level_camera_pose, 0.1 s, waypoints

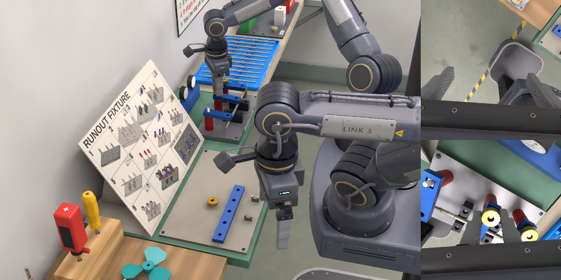R -13 871 1446, 0 100 0, -29 0 96, 27. L 83 665 667, 0 100 0, -15 0 99, 110. Base. Camera 1775, -2 59 80, 100 4 0
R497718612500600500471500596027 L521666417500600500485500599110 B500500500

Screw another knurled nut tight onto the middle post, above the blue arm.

R497718612500600500560500580000 L521666417501600500486500599110
